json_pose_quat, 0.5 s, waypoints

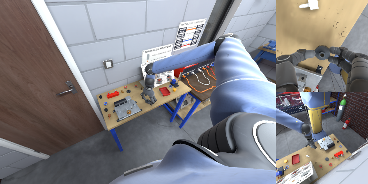R 638 -398 45, 0 0 -100, -92 -40 0, 37, tips 0 -31 159, 15 29 160, -15 29 160. Base. Camera 128 -45 814, 62 -30 -72, -44 -90 0
{"arm": {"position": [0.638, -0.398, 0.045], "rotation": [0.001, -0.836, 0.549, 0.000], "gripper": 0.037, "thumb": [0.000, -0.031, 0.159], "index": [0.015, 0.029, 0.160], "middle": [-0.015, 0.029, 0.160]}, "base": [0.000, 0.000, 0.000]}

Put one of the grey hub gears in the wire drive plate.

{"arm": {"position": [0.637, -0.285, 0.081], "rotation": [-0.001, -0.817, 0.576, -0.001], "gripper": 0.022, "thumb": [0.000, -0.013, 0.150], "index": [0.015, 0.013, 0.154], "middle": [-0.015, 0.015, 0.154]}}
